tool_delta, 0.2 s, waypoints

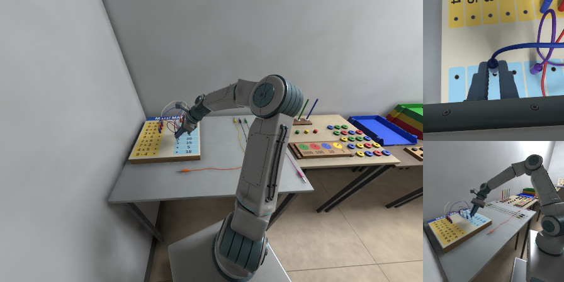R -178 481 569, -65 76 -4, -7 0 100, 13. Base. Head -23 43. Camera 588, 0 68 73, 100 0 0

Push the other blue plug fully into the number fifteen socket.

R490500511500500500487 B500500500 E501500
